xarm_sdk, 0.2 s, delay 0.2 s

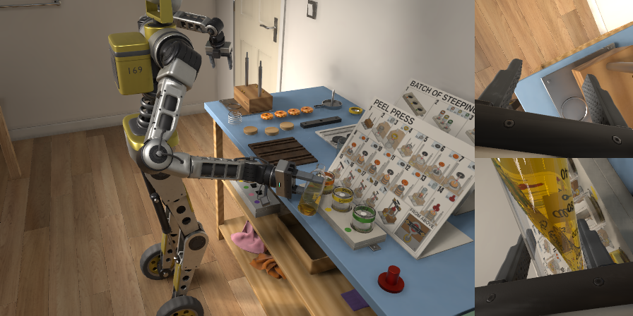R 331 -566 87, 70 -72 -1, 20 21 -96, 51. L 384 366 170, 26 32 -91, 78 -62 0, 72. Base. Camera -234 -1356 716, 33 81 -49, 93 -37 0
right.set_servo_cartesian([331.1, -565.9, 86.6, -90.9, 16.7, -135.9])
right.set_gripper_position(394)
left.set_servo_cartesian([384.1, 366.5, 169.9, 179.9, -24.2, 51.7])
left.set_gripper_position(557)
base.move(0.0, 0.0, 0.0)

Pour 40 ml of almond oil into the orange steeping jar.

right.set_servo_cartesian([330.8, -576.8, 90.6, -91.0, 17.2, -136.0])
right.set_gripper_position(309)
left.set_servo_cartesian([383.9, 366.7, 169.8, 179.9, -24.2, 51.7])
